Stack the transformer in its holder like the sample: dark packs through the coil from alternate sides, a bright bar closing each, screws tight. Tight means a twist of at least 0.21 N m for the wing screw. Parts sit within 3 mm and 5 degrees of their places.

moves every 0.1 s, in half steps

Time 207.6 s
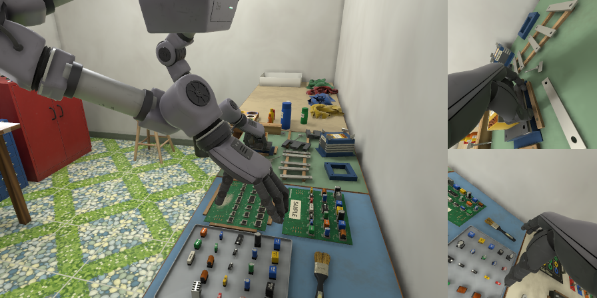C523 R509578367500600500596500473096t515488623i526605624m505606625r484606622l460602603e414496355 L533625542511594533401506515026t515482624i523425626m505456574r489460566l473462559e449525548

hold
L501500502500498500500
L501500504
Lt499500501
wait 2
Lt499500500
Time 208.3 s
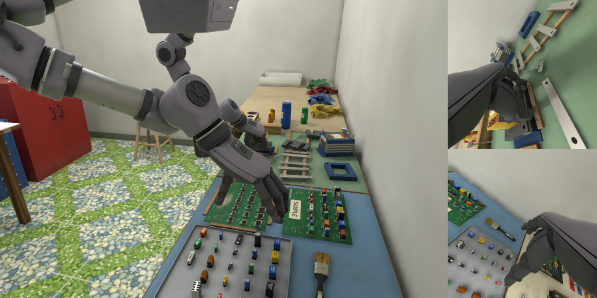C523 R509578367500600500596500473096t515488623i526605624m505606625r484606622l460602603e414496355 L533625542511594533401506514026t516482625i523425626m505456574r489460566l473462559e449525548

L499500504
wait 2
L498488494t498500499
L497476486
L495474487t499500500
L497478492t501500500
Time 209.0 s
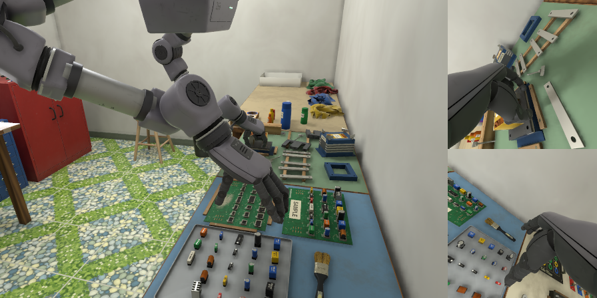C523 R509578367500600500596500473096t515488623i526605624m505606625r484606622l460602603e414496355 L532620540511594533401506514026t514482624i523425626m505456574r489460566l473462559e446524546

hold
L500496500t501500500
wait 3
Lt500503501i500496501
Lt500512502i501486502
Lt500522501i502478501
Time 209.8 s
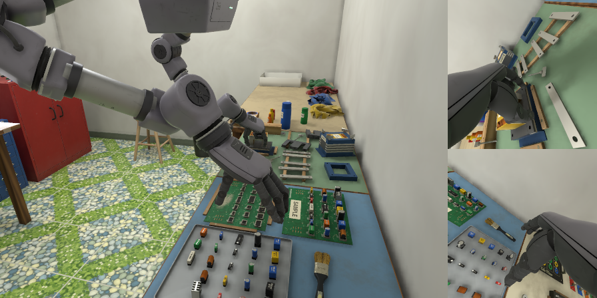C523 R509578367500600500596500473096t515488623i526605624m505606625r484606622l460602603e414496355 L532619540511594533401506514038t515489626i524415627m505456574r489460566l473462559e445523546

Lt500524498i502479499
Lt500518497i501484497
hold
Lt500504499
hold
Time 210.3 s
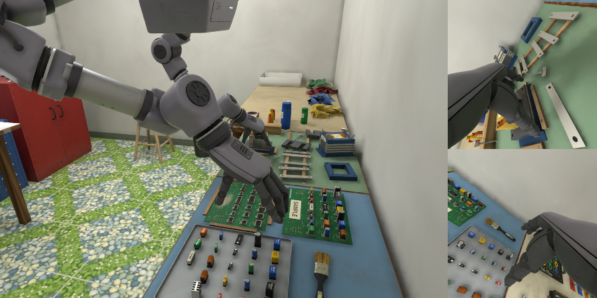C523 R509578367500600500596500473096t515488623i526605624m505606625r484606622l460602603e414496355 L532619540511594533401506514070t515511623i526395625m505456574r489460566l473462559e445523546

Lt500498501i500502501
Lt500494501i499505501
Lt500490501i499508501
Lt500489501i499510500
Lt500490500i499510499
Li499510494
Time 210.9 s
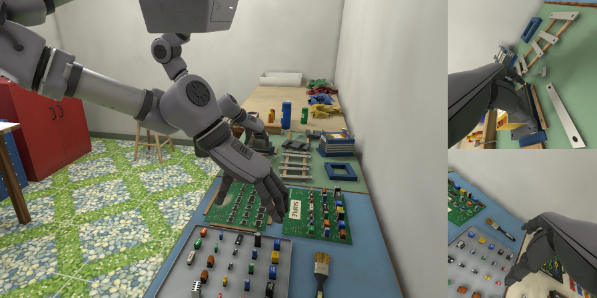C523 R509578367500600500596500473096t515488623i526605624m505606625r484606622l460602603e414496355 L532619540511594533401506514052t515500626i525408626m505456574r489460566l473462559e445523546

Li499510490
Lt500499496i499510487
Lt500495492i499509489
Lt500492489i499509494
Lt500490487i499509498
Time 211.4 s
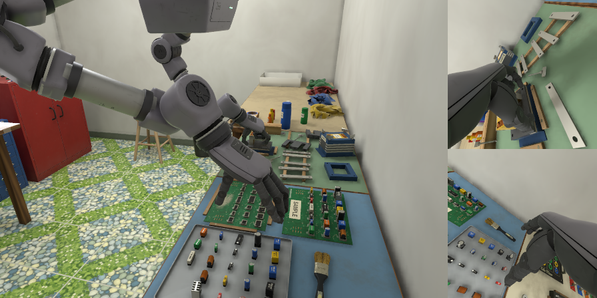C523 R509578367500600500596500473096t515488623i526605624m505606625r484606622l460602603e414496355 L532619540511594533401506514035t515491618i523425610m505456574r489460566l473462559e445523546

Lt501490491i500503500
Lt500490495i499504500
Lt500497500i500502499
Lt500496498i499508497m500500498r500500499l500500499
Lt500498499i500501500m500500501r500500501l500500501
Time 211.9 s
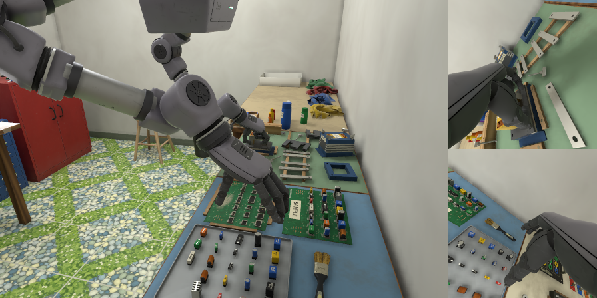C523 R509578367500600500596500473096t515488623i526605624m505606625r484606622l460602603e414496355 L532619540511594533401506514020t515480609i523432609m505456574r489460566l473462559e445523546

Li500501500m500500501r500500501l500500501
Lt501494499i500504499m500500499r500500498l500500499
Lt500499500i500499500m500500499r500500499l500500499
Lt500499500m500501500
Lm500500501r500500501l500500501
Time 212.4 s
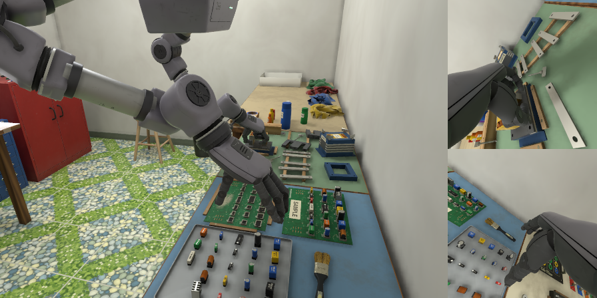C523 R509578367500600500596500473096t515488623i526605624m505606625r484606622l460602603e414496355 L532619540511594533401506514015t516476608i523433609m505457574r489460565l473462559e445523546

Li500498501r500500501
hold
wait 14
L499498496504500505500
L498496494510502509500
L497498491514506516500
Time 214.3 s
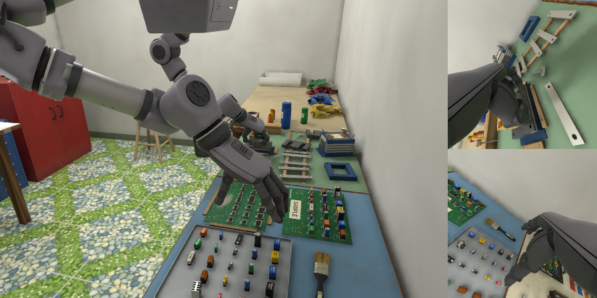C523 R509578367500600500596500473096t515488623i526605624m505606625r484606622l460602603e414496355 L532619539508593536401503515017t516476608i523432610m505456574r489460566l473462560e444524542

L494502489517512524500
L494506489515518531500
L494508489513522536500
L493508488508530540500
L491510488501536542500
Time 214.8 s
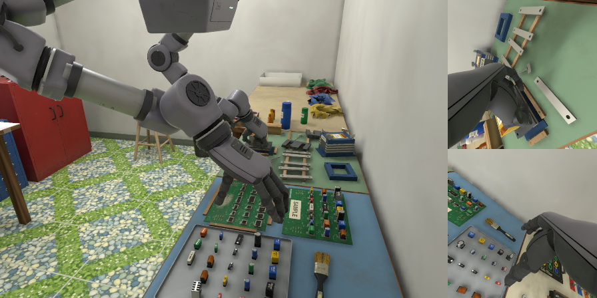C523 R509578367500600500596500473096t515488623i526605624m505606625r484606622l460602603e414496355 L529620537490587547409472531017t516476608i523432610m505456574r489460566l473462560e445529529

L492510490492544541500
L493508492485548535500
L492506495479548529500
L490506495475548524500
L490508497473550519500
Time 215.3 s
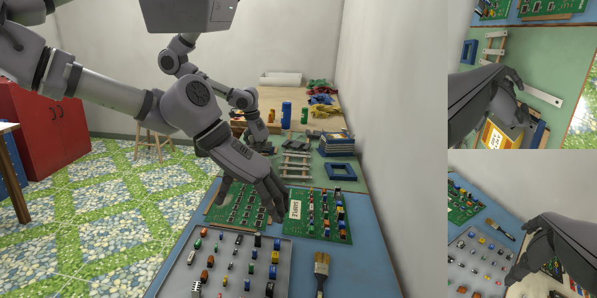C523 R509578367500600500596500473096t515488623i526605624m505606625r484606622l460602603e414496355 L526623534482589541443456570017t516476608i523432610m505456574r489460566l473462560e452532541

L493508498468550512500
L492508501464548507500
L491508503463546503500
L491508503463542499500
L492508503466538495500
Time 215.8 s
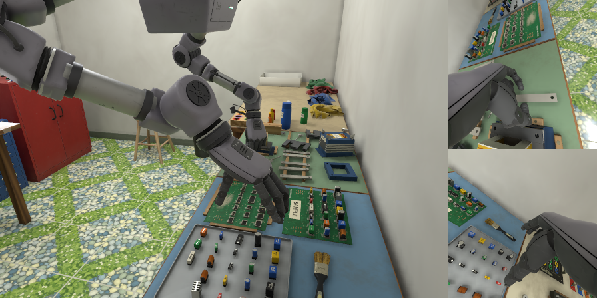C523 R509578367500600500596500473096t515488623i526605624m505606625r484606622l460602603e414496355 L524625532491598517484482597017t516476608i523432610m505456574r489460566l473462560e463528563

L492510503469532492500
L494510502476524492500
L495510504483514494500
L497510503488510496500
hold
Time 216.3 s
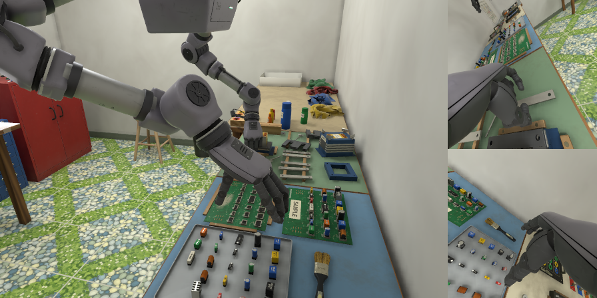C523 R509578367500600500596500473096t515488623i526605624m505606625r484606622l460602603e414496355 L523628531499600498504502600017t516476608i523432610m505456574r489460566l473462560e470525571

hold
L499502503500500500500
hold
L500500500
L499510498
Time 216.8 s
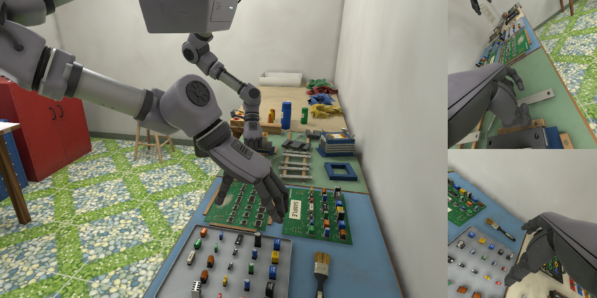C523 R509578367500600500596500473096t515488623i526605624m505606625r484606622l460602603e414496355 L523628531499600497505503600017t516476608i523432610m505456574r489460566l473462560e470525571

L497526499
L498530501
L500526500
L501518502
L500514500498500501500
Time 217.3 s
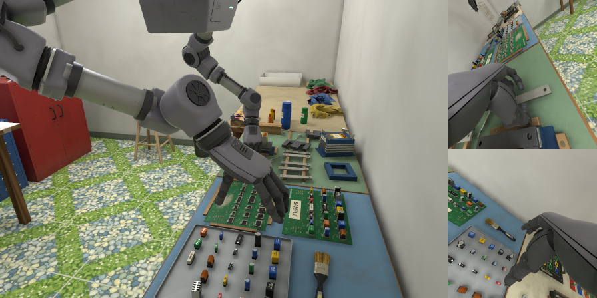C523 R509578367500600500596500473096t515488623i526605624m505606625r484606622l460602603e414496355 L523633532499600498505502600016t516475607i523432610m505456574r489460566l473462560e471529567

Lt499501501
Lt499501502
Li500501500
Lt499497501i499504500
Lt499495501i499505500
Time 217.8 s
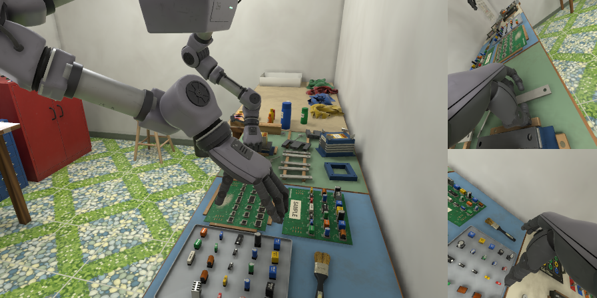C523 R509579367500600500596500473096t515488623i526605624m505606625r484606622l460602603e414496355 L523633531499600499504501600015t516475608i523433610m505456574r489460566l473462560e470529567

Li500505500
Lt500496500i500505500
Li500505500
Lt500496500i500505500
Lt500495500i500500499
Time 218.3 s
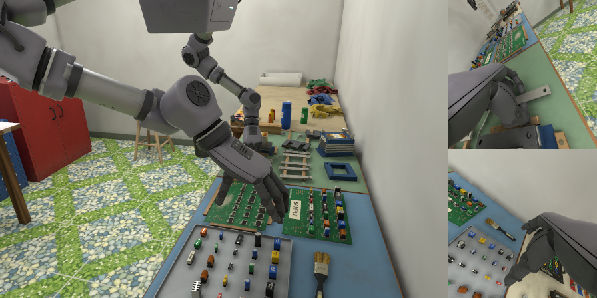C523 R509579367500600500596500473096t515488623i526605624m505606625r484606622l460602603e414496355 L523633532499600499504501600009t516473608i522441610m505456574r489460566l473462560e470529567

Li500499500
Lt500494500i500498500
Lt500494500
Lt500494499
Lt500499499
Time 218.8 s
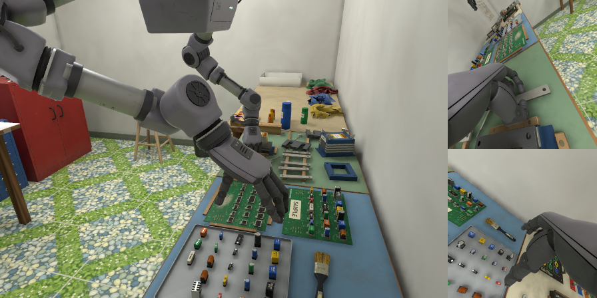C523 R509578367500600500596500473096t515488623i526605624m505606625r484606622l460602603e414496355 L523633531499600498504502600005t516467608i522438610m505456574r489460566l473462560e471529567

Lt500498499i500504498m500500499r500500499l500500499
Lt500498499i499506498m500500497r500500498l500500498
Lr500500497l500500497
Lt500497499m500500497r500500497
Lt500496499i499507497m500500497r500500497l500500498
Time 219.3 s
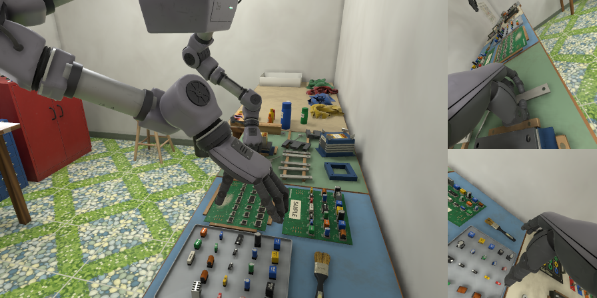C523 R509578367500600500596500473096t515488623i526605624m505606625r484606622l460602603e414496355 L523634531499600497504503600005t516468607i522439610m505456571r489460563l473462557e471530567

Lt500495499m500500497r500500497l500500498
hold
L499496503t500494498i499509496m500500497r500500497l500500498
L499482504
L504460505t501492497i499509495m500500497r500499498l500499498
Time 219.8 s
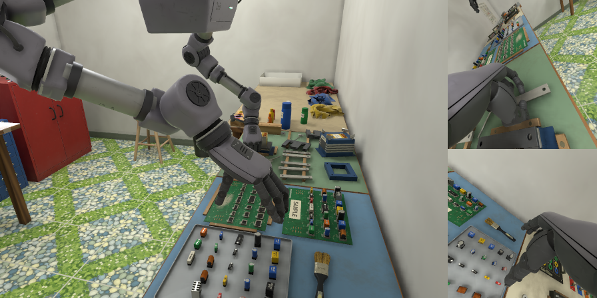C523 R509578367500600500596500473096t515488623i526605624m505606625r484606622l460602603e414496355 L522632531499600497504503600005t515468608i522440609m505456567r489460559l473462554e471528569

L507440508
L515426518496500501500m500500497r500499498l500499498
L526416531494500502500
L540418545492500501500
L548432555488500502500m500499499r500499499l500499499
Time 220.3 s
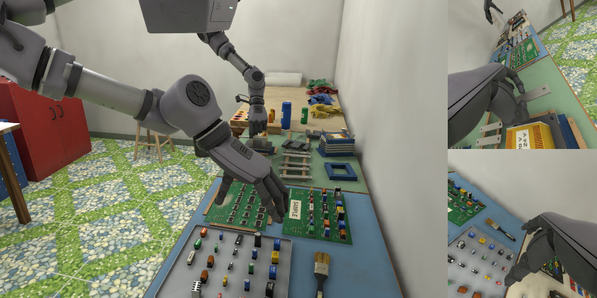C523 R509578367500600500596500473096t515488623i526605624m505606625r484606622l460602603e414496355 L529610539498600492505508600005t515468609i522440609m505456563r488459556l473461552e484507591

L555448563486500503500
L561462569486500503500
L567480571486500503500
L569500573484500504500
L557532562486500503500
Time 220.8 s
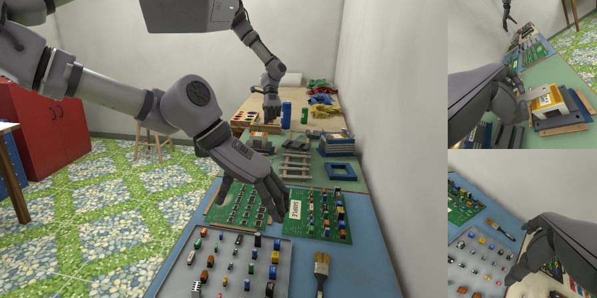C523 R510578367500600500596500473096t515488623i526605624m505606625r484606622l460602603e414496355 L547605558495598479505521598005t515468609i522440609m505455563r488458556l472460551e510494599

L543564548490500502500
L524580525494498502500
L510580511
L503564501
L497540492
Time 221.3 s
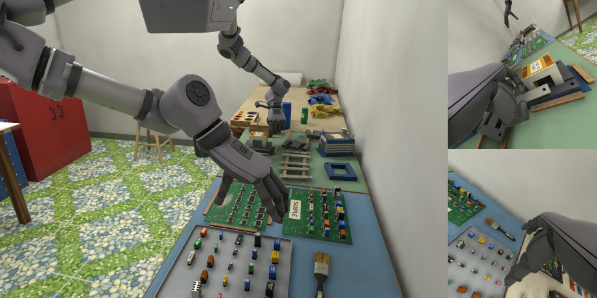C523 R509578367500600500596500473096t515488623i526605624m505606625r484606622l460602603e414496355 L552623562495597475503525597005t515468609i522440609m505455563r488458556l472460551e507523584

L497520492503502501500
L499508496
hold
hold
hold
L499500498506502500500
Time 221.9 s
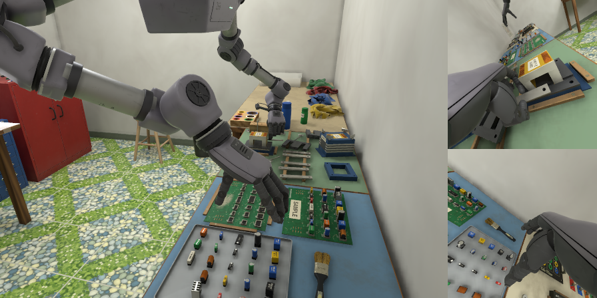C523 R509578367500600500596500473096t515488623i526605624m505606625r484606622l460602603e414496355 L552625562494597476504524597005t515468609i522440609m505455563r488458556l472460551e507525582

L499500496511504500500
L498500494515506499500t503491496r500499500
L498500494516508498500
L498504494513506500500
L499506496508502499500
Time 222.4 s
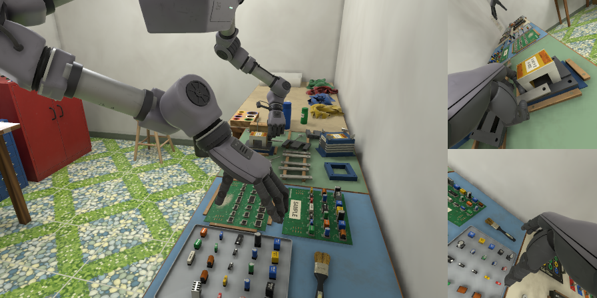C523 R509578367500600500596500473096t515488623i526605624m505606625r484606622l460602603e414496355 L551625561493599488510512599005t515468609i522440609m505455563r488457556l472460551e503524583

L499504498
hold
hold
hold
Lt501495498i500504498
Lt500501500i500501500
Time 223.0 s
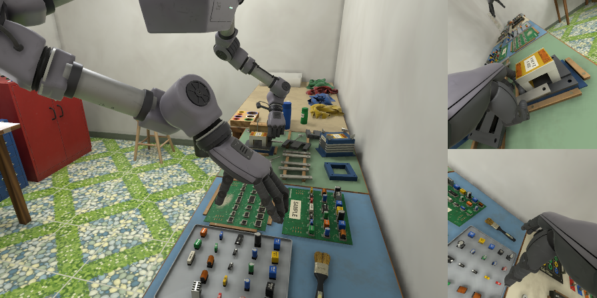C523 R509578367500600500596500473096t515488623i526605624m505606625r484606622l460602603e414496355 L551626561494599490510511599005t515468609i522440609m505455563r488457556l472460551e503524582

Li500499500
hold
Lt500503500i500496500m500501503r500501502l500501502
L500502500t500505500i500494500m500501506r500502506l500501504
Lr500503507l500501505
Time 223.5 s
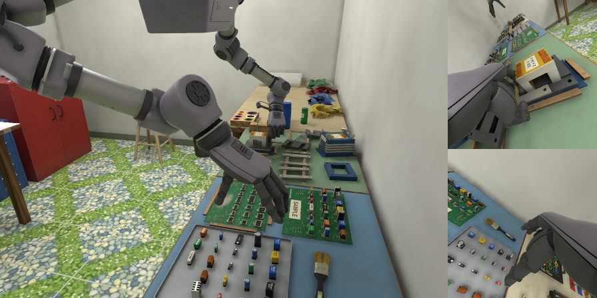C523 R509578367500600500596500473096t515488623i526605624m505606625r484606622l460602603e414496355 L551626561494599490510511599009t515471609i522437609m505456565r488458558l473461553e503524582

Lm500500506r500502506l500501505
Lm500500506r500501504l500501504
Li500499500r500500503l500501503
L500496500m500500503
L500488500
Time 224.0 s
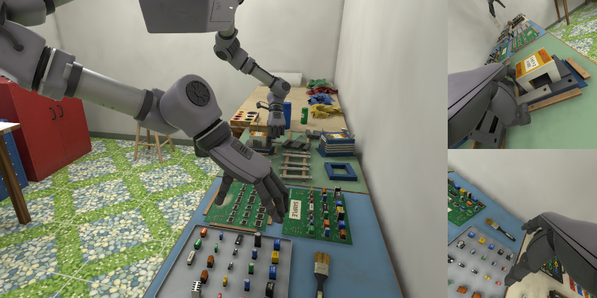C523 R509578367500600500596500473096t515488623i526605624m505606625r484606622l460602603e414496355 L551626561494599490510511599014t515474609i523434609m505457573r489460565l473463559e503524583

L500484500
L500486500
L500490500
L500496500500502500500
L500500500
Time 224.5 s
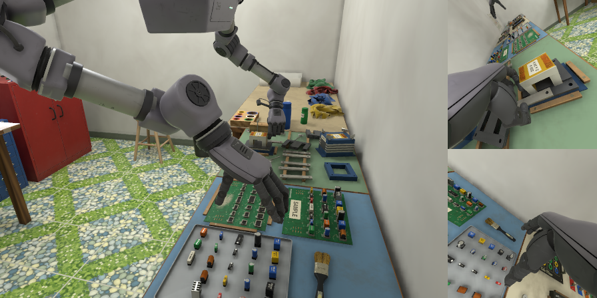C523 R509578367500600500596500473096t515488623i526605624m505606625r484606622l460602603e414496355 L551623561494599490510511599014t515474609i523433609m505457574r489460566l473463559e503521585

hold
hold
L509500497501496504500t501496500i500503500
L519502495505490507500t500495499i499505500
L531504491506484511500
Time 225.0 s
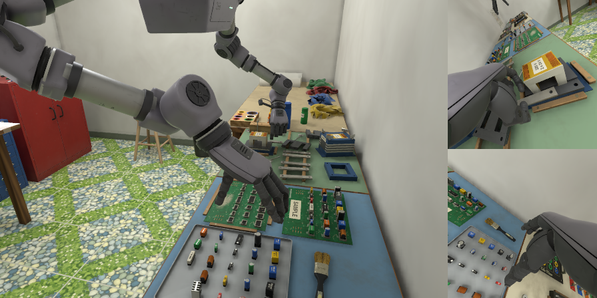C523 R509578367500600500596500473096t515488623i526605624m505606625r484606622l460602603e414496355 L554623560491599492505509599009t515470608i522437609m505457574r489460566l473463559e504523584

L539504490507478514500t500497500i500505500
L548504487511476517500i499505500
L550506486511474519500
L548506487511476517500t500498500i500505500
L541506489510480516500t500497500i500505500
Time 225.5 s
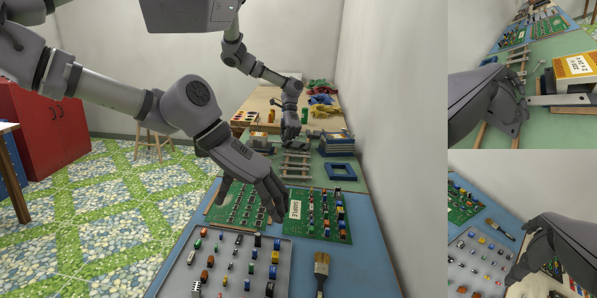C523 R509578367500600500596500473096t515488623i526605624m505606625r484606622l460602603e414496355 L566624557476597497482498598002t516468609i522444610m505457574r489460566l473463559e510531576

L525516493508486510500t500496500i500505500
L508524497504492505500t500496500i500505500
L488520502t500496500i500504500
L477512506t500496500
L467506510t500496500
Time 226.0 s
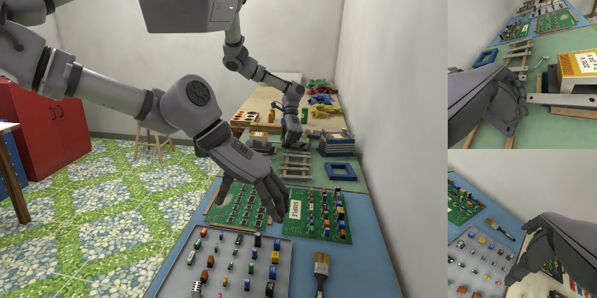C523 R509578367500600500596500473096t515488623i526605624m505606625r484606622l460602603e414496355 L565629557472596498477495597000t515462609i521450610m505457574r489460566l473463559e512534572

L463502509t500496500
L463500509t500496500
L467500510t501498498i500503498m500500499r500500499
L475500507t501498498m500500497r500500498l500500498
L484500504r500500497
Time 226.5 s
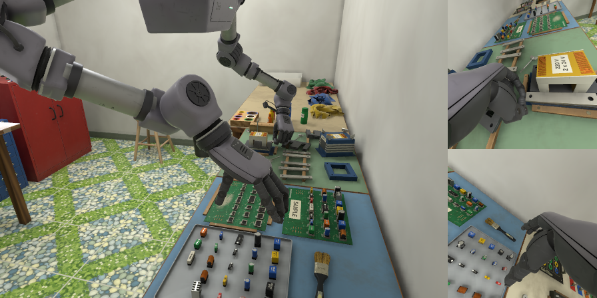C523 R509578367500600500596500473096t515488623i526605624m505606625r484606622l460602603e414496355 L556629559472596498477495597000t515460608i521450609m505457572r489460564l473463558e506531577

L492500503m500500497r500500497l500500497
L498500501m500500497
Lr500499498l500499498
hold
L500500500
L498500501
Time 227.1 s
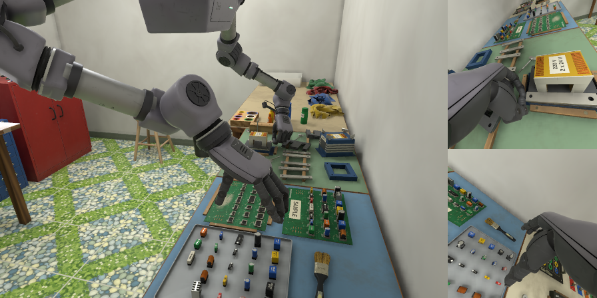C523 R509578367500600500596500473096t515488623i526605624m505606625r484606622l460602603e414496355 L556629559472596498477495597000t515460608i521450609m505457569r488459561l473462555e505530577

L496500501
hold
hold
hold
L510488498
L518478496
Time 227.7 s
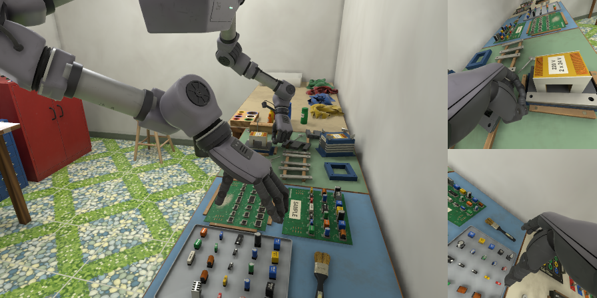C523 R509578367500600500596500473096t515488623i526605624m505606625r484606622l460602603e414496355 L556628559472596498477495597000t515460608i521450609m505457569r488459561l473462555e505530578

L516474496t500498499
L508478497
L502488499i500502499
L500496500
Lt501499499
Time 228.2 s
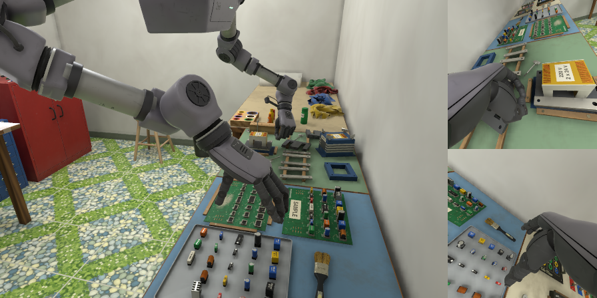C523 R509578367500600500596500473096t515488623i526605624m505606625r484606622l460602603e414496355 L558623559472596498477495597000t515460608i521450609m505457569r488459561l473462555e505527580

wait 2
Lt500502502i500498503
Lt499513512i501478516m500500501
Lt498533517i504457517m500500504r500501502l500500501
Lt500545512i504451509m500500505r500501504l500501503
Li503469500m500500504r500501505l500501504
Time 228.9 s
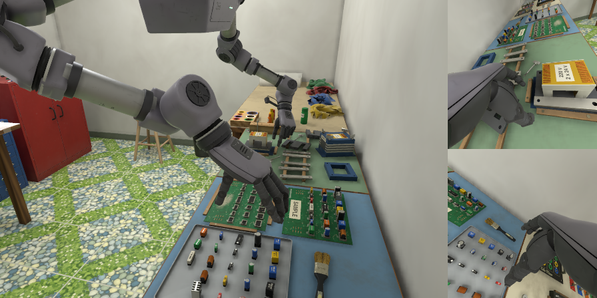C523 R509578367500600500596500473096t515488623i526605624m505606625r484606622l460602603e414496355 L558623559472596498477495597052t514498625i525404626m505457573r489460564l473462557e506527580

Lt501522498
Lt501509498i501495499m500500501
hold
hold
Lt500501500
L500500500502498499500t500493502i500502501
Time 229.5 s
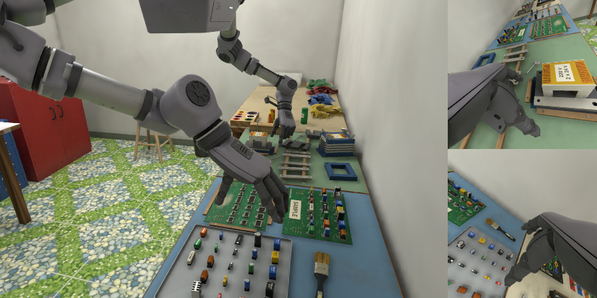C523 R509578367500600500596500473096t515488623i526605624m505606625r484606622l460602603e414496355 L558623559472596498477495597071t515512623i526395625m505457574r489460566l473463559e506527580

L506494500500494500500t500489501i500505501
L513488502500486500500t500486501i499508501
L522488503500478500500t500488500i499509500
L527490503497468499500t500489500i499510500
L533494503497458499500t500490500i499510500
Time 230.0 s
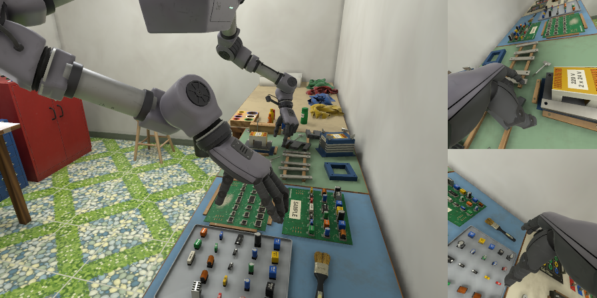C523 R509578367500600500596500473096t515488623i526605624m505606625r484606622l460602603e414496355 L562621559473596495464495593050t515496624i525405626m505457574r489460566l473463559e506524583

L537494503500452500500t500489500i499510500
L543496501497446499500t500490500i499511500
L544498503497444499500t500497500i499511500
L540500505499446498500t500499500i500506500
L537500503499452496500t499500500i500504500
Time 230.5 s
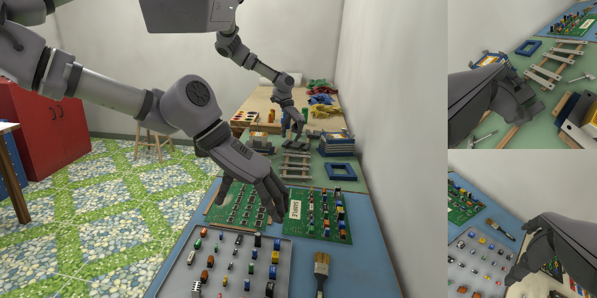C523 R509578367500600500596500473096t515488623i526605624m505606625r484606622l460602603e414496355 L574620559480596480421497562030t515484625i523423626m505457574r489460566l473463559e504521585

L530502502499460498500t500499500i500503500
L526504501499468498500t500497500
L519506499499478498500i499505499r500500499
L513508500502486499500t500499500i500501500r500499500
Lt500499500r500499500
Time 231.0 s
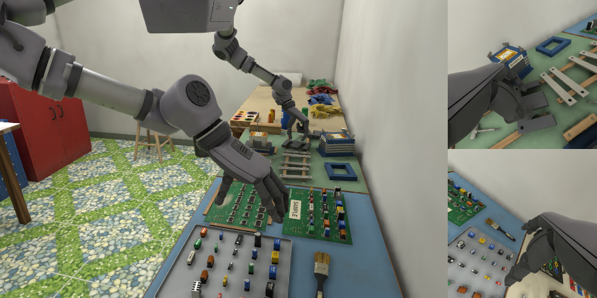C523 R509578367500600500596500473096t515488623i526605624m505606625r484606622l460602603e414496355 L581621559487596475408498539025t515482625i523428625m505457574r489460566l473463559e501525582

L502502499r500500501
hold
hold
L497516499
L497530499499500498500
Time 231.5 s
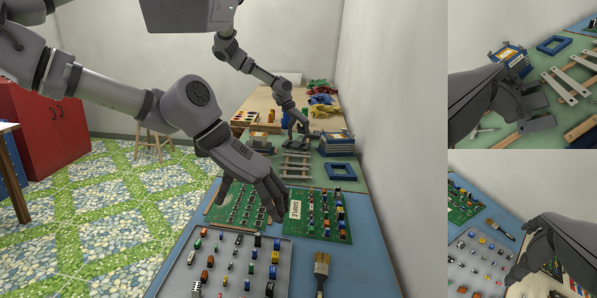C523 R509578367500600500596500473096t515488623i526605624m505606625r484606622l460602603e414496355 L581623559488596476408498538025t515481625i523426626m505457574r489460567l473463559e501526581

L499532498
L500524500
L501514502
hold
hold
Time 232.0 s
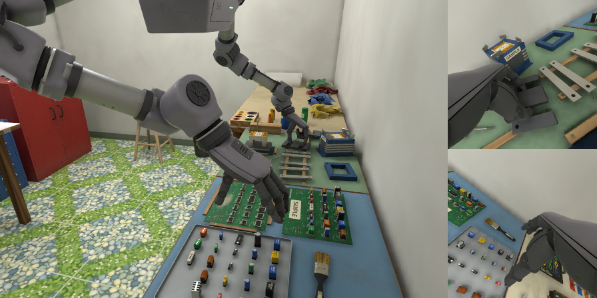C523 R509578367500600500596500473096t515488623i526605624m505606625r484606622l460602603e414496355 L581628559488596475408499538023t516480624i523426626m505457574r489460567l473463559e503530577

hold
Lt499502500
Lt499499500i500502500
Lt499495500i499505500
Lt500495500i500505500
Lt500495500i500501500
Lt501497499i500504499r500500499
Lt501493498i499509498m500500497r500500497l500499498
Lt501492498i499511497l500500497
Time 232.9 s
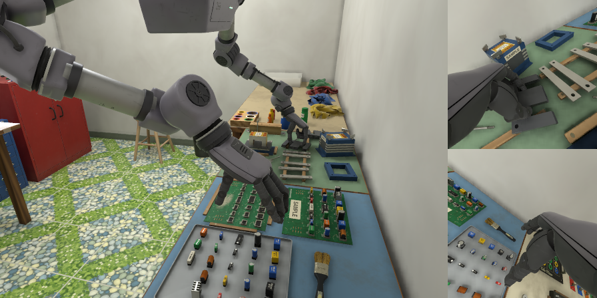C523 R509578367500600500596500473096t515488623i526605624m505606625r484606622l460602603e414496355 L581628559488596475408499538020t515477624i523428626m505457574r489460566l473463559e502530577

Li499510498m500500497r500500497
Lm500500497r500500497l500500498
L500496500m500500497r500500497l500500498
L500494500t501491499m500500497r500500497l500500498
hold
